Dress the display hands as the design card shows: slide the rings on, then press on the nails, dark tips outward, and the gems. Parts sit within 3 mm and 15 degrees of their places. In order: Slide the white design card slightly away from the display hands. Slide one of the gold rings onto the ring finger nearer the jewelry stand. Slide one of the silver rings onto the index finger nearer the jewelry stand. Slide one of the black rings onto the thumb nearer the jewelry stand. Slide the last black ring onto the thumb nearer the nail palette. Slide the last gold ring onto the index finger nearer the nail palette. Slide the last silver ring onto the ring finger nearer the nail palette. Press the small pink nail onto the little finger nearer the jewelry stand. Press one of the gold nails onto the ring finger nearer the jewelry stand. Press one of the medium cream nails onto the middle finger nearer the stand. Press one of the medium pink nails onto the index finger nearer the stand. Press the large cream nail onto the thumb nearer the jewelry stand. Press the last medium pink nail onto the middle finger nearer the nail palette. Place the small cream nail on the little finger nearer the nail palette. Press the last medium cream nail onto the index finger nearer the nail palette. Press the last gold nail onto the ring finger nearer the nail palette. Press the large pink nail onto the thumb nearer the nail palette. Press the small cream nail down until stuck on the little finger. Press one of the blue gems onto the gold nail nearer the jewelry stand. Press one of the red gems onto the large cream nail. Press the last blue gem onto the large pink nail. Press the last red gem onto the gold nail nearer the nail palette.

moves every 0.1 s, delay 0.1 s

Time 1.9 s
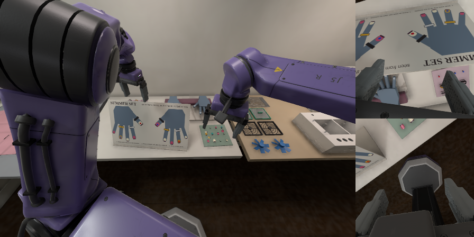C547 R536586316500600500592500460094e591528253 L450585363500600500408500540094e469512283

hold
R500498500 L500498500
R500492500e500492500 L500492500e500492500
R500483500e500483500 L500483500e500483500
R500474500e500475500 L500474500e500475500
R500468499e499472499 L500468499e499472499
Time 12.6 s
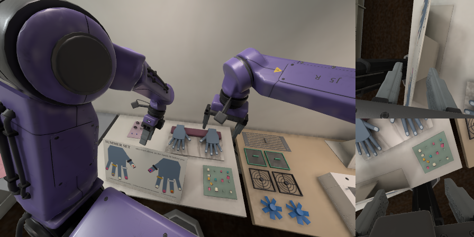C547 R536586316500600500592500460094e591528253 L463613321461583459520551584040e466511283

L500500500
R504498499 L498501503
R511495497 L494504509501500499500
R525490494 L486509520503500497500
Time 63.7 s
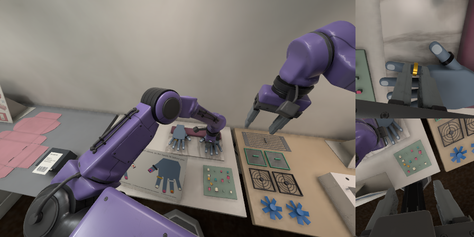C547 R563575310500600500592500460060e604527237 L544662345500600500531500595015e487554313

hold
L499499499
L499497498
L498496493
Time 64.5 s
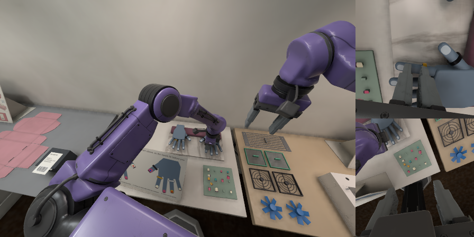C547 R563575310500600500592500460060e604527237 L543661341500600500531500595013e487551312

L499504499
L501503503
L502502506
L502500507
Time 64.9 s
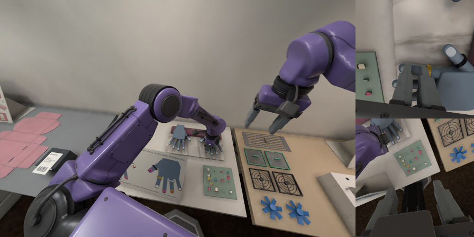C547 R563575310500600500592500460060e604527237 L543662340500600500531500595013e487550312

L502500507
L501500505
hold
hold
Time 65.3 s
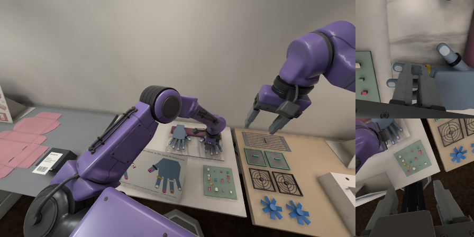C547 R563575310500600500592500460060e604527237 L543662343500600500531500595013e487552312

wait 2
L499496498
L498492496
L492486498500499500500
L483483504
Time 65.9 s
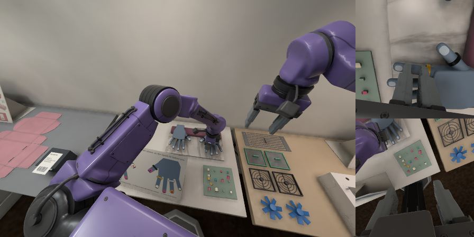C547 R563575310500600500592500460060e604527237 L543661342500600500531500595013e487551312

L463484515500498500500
L445488523500498500505
L431493528500497500500
L427497530
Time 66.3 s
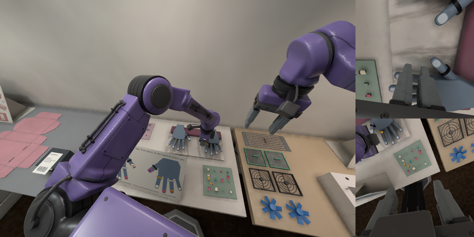C547 R563575310499600500592500460060e603527237 L533656346501600500529500596017e479544314

L427499529500497500500
L428500529
L428500529500497501500
L428500529499497501500
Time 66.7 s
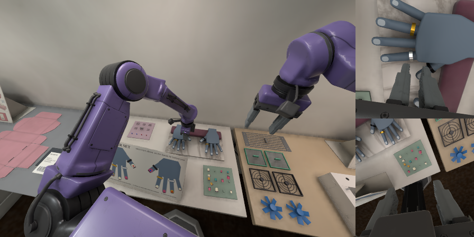C547 R563575310500600500592500460060e604527237 L508655356501600500526499596018e463539318

L428500529499497501500
L428500530500497500500
L428500530501497500500
L428500530e452509503
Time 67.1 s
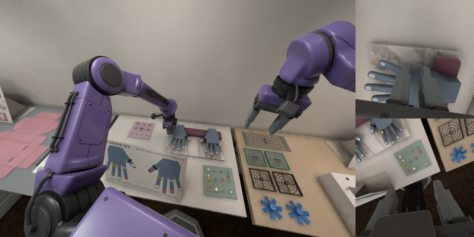C547 R563575310500600500592500460060e604527237 L483655366501600500523500597018e447539321

L428500529500497501500e454511501
L428500529e456514500
L428502529500497501500
L430505529500497501500
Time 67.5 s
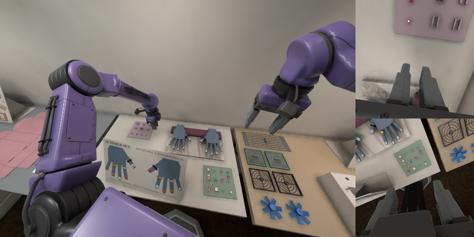C547 R563575310500600500592500460060e604527237 L458655376501600500520500598018e430542322

L437514526500497501500
L448523522500497500500
L466526514
L482523508
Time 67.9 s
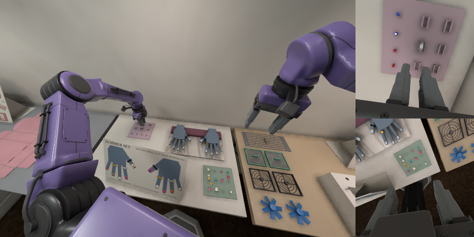C547 R563575310500600500592500460060e604527237 L436659386501600499517501599018e420551323

L495514503501499501500
hold
hold
hold
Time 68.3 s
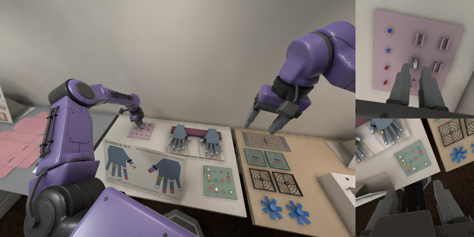C547 R563575310500600500592500460060e604527237 L431665388500600500515500599018e420556324

hold
L500504500
L500508500500499500500
L500512500
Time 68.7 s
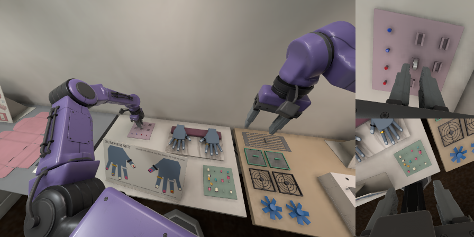C547 R563575310500600500592500460060e604527237 L431665388500600500515500599018e420556324

L500513500
L500511500
L500508500
L500504500
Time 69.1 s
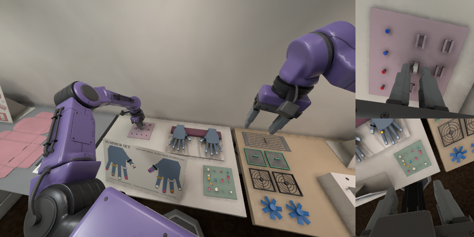C547 R563575310500600500592500460060e604527237 L431669388500600500514500599018e420559325

hold
L501500500
hold
L500500500500499500482
L500500500
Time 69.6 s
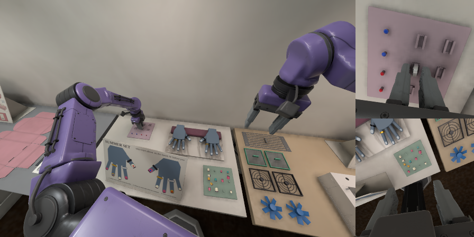C547 R563575310500600500592500460060e604527237 L431670388500600500514500599018e421560326

hold
hold
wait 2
L500492500
L500484500
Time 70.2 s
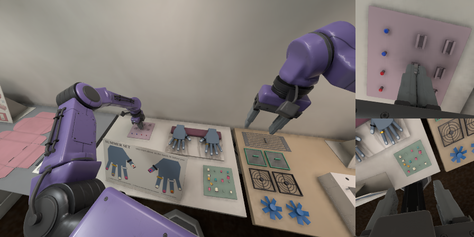C547 R563575310500600500592500460060e604527237 L431670388500600500513500599005e421560326

L501475499
L505470497
L519462490
L535457483500499500500
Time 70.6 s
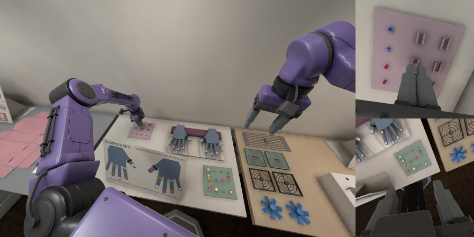C547 R563575310500600499592500460060e604527237 L432664387500600500513500599005e420555324

L551464475500498500500
L561477469
L567491466499498500500e532476496
L569498465499498500500e536482498
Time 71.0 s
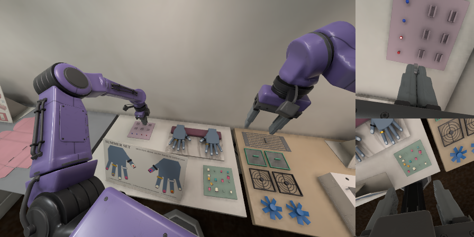C547 R563575310500600499592500460060e604527237 L446651381500600501512499599005e425542320

L570500466
L570500465499498499500
L570500465500498499500
L569500465500498499500
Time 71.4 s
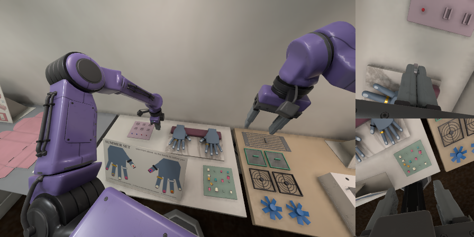C547 R563575310500600499592500460060e604527237 L470651368500600500509500600005e439536319

L569500465500498500500
L569500465
L569500466500498500500
L569500466500498499500
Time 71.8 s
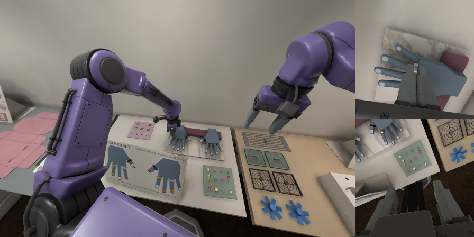C547 R563575310500600499592500460060e604527237 L494651357500600500507500600005e456533316

L569500466500498499500
L569500465499498499500
L569499465
L569500466500498500500
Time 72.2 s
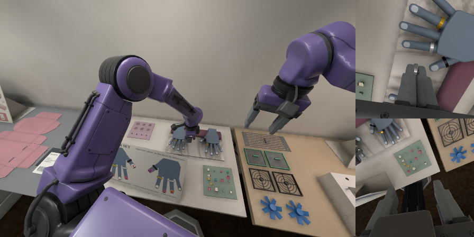C547 R563575310500600499592500460060e604527237 L518651345500600500505500600005e472534311

L569501466e540518484
L567504466500498499500e533525492
L561512469500498499500e525533501
L551520474500498499500e520539507
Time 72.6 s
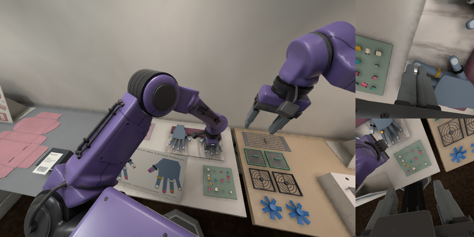C547 R563575310500600500592500460060e604527237 L542651333499600500503500600005e486540306

L534523484e513536509
L518521492500499499500e506528509
L506514499e500516507
hold
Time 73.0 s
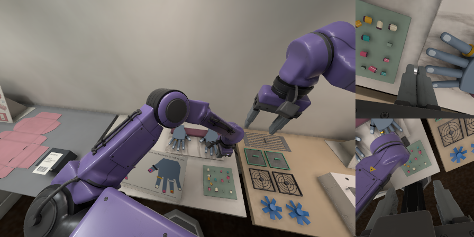C547 R563575310500600500592500460060e604527237 L556658326500600500501500600005e492552308

L499501501
hold
hold
L500502501
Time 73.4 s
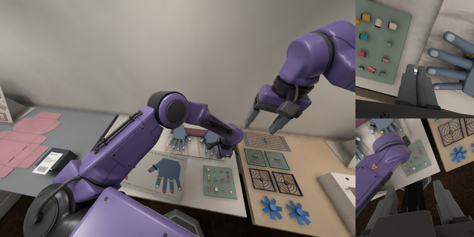C547 R563575310500600500592500460060e604527237 L557660326500600500500500600005e492554309

L500505503500499500500e498506504
L499506506e498510507
L499505510e495511509
L499503513e496510508
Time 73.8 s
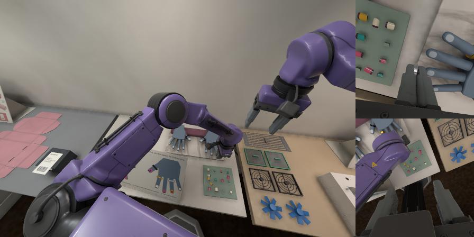C547 R563575310500600500592500460060e604527237 L556661327500600500500500600005e491555310

L500501514
L500500516
L500500519
L500500521
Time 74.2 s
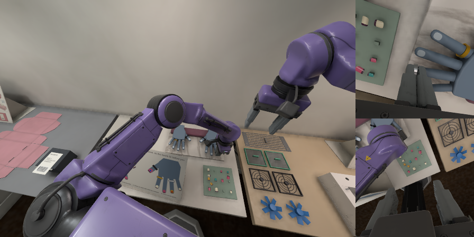C547 R563575310500600500592500460060e604527237 L556662332500600500499500600005e490559312

L500500522
L500500522
L500500521
L500500516
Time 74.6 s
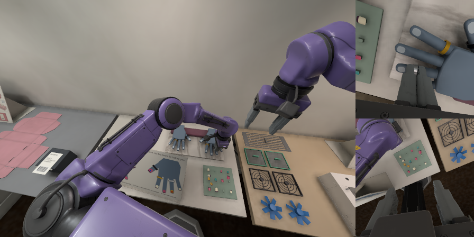C547 R563575310500600500592500460060e604527237 L556662339500600500499500600005e490562314

L500500511
L500500506
hold
hold
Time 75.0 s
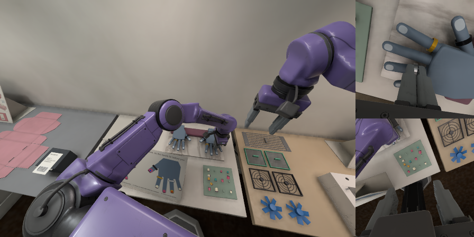C547 R563575310500600500592500460060e604527237 L556662343500600500499500600005e489565314

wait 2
L500499499500500500510
L500499499500500500507
hold
L500500501
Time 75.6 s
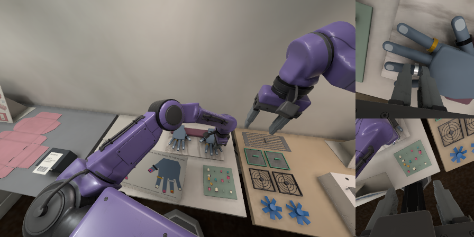C547 R563575310500600500592500460060e604527237 L556662343500600500499500600015e489565315

L500499500
L500497498
L500495493
L500496486
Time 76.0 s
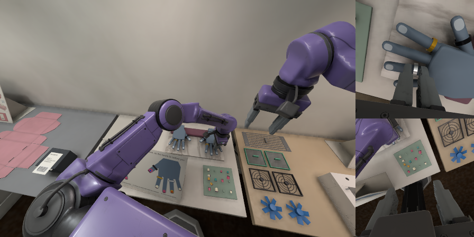C547 R563575310500600500592500460060e604527237 L556661343500600500499500600012e489565314

L500499482
L500503485
L500504492
L500504498
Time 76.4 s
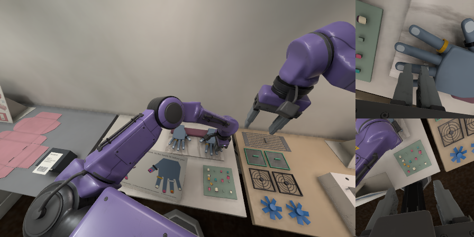C547 R563575310500600500592500460060e604527237 L556661338500600500499500600012e490561314

L500503502
L500502506
L500501507
L500500508
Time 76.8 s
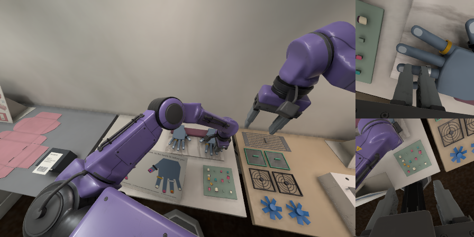C547 R563575310500600500592500460060e604527237 L557662338500600500499500600012e490562313

L500500506
hold
hold
hold
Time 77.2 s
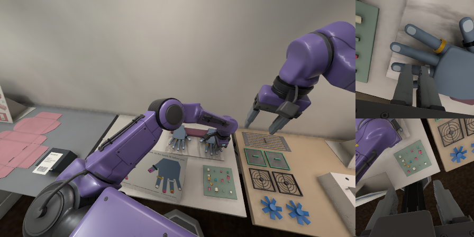C547 R563575310500600500592500460060e604527237 L557662340500600500499500600012e490563314

hold
hold
hold
hold
R500500503500504500500 L499496497
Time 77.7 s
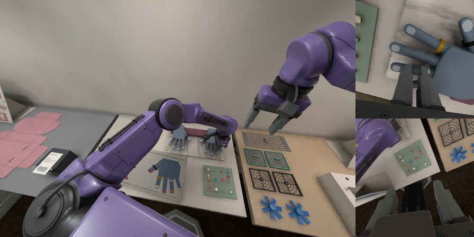C547 R563575310500600500592500460060e604527237 L557662341500600500499500600012e490563314

R501500506500509500500 L499491495
R502499512500519500500 L499483495500501500500
R502499517500527499500 L499476494
R502499521500533499500 L494465486500502500500e488469499
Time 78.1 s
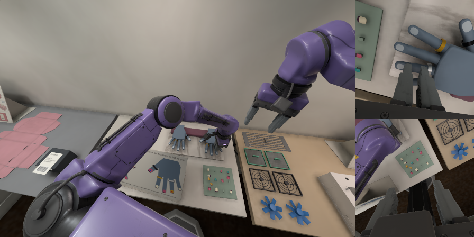C547 R564575312500600500586500448060e603527238 L556658339500600500500500600012e489561314

R503499522500535499500 L488457475500503500540
R503499521501536500500 L480461461500504500540
R502498518501534500500 L475472449500505501540
R501499514501528500500 L471486440500504501540
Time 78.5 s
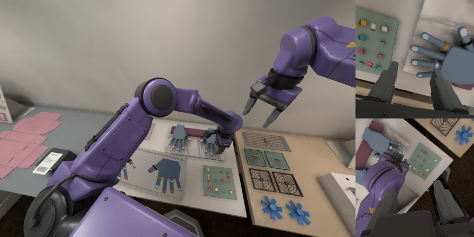C547 R565574320500600499557499418060e599527243 L552645330501600501503499600065e484547312

R501499509500519500500 L470494439500504501527e487464483
R501500505500510500500 L471498442499504501500
L475500448499504500500
R500500501 L481500461499503500500
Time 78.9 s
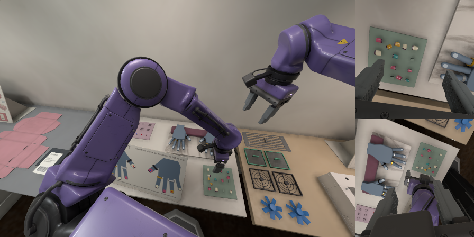C547 R565574323500600499537499407060e597527246 L542643310500600501508499600094e479534306

L487501473
L493500486499501501500
hold
hold
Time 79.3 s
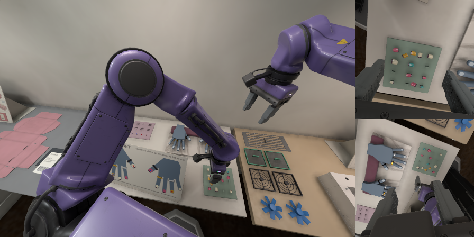C547 R565574323500600499537500407060e597527247 L538643301500600501511499599094e479529302

hold
hold
hold
hold
L500500499
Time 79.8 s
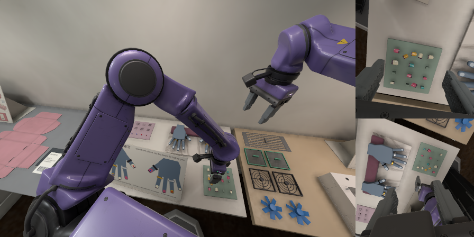C547 R565574323500600499537500407060e597527246 L538643301500600500511500599094e478529302

R500500499
hold
L500500499
hold
hold
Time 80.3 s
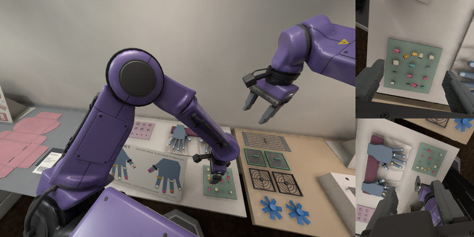C547 R565574323500600500537500407060e597527246 L538643301500600500511500599094e479529302

hold
L505503496
L511507491
L523515482500501500500
L534522476501501500460e532524494
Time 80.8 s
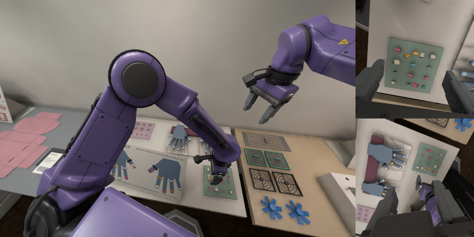C547 R565574323500600499537499407060e597527246 L539644299500600500511500599094e480529301

L543530478500501500460e535539502
L545536487500500499460e530553513
L539538509500500499461e518560524
L529538529e506565531
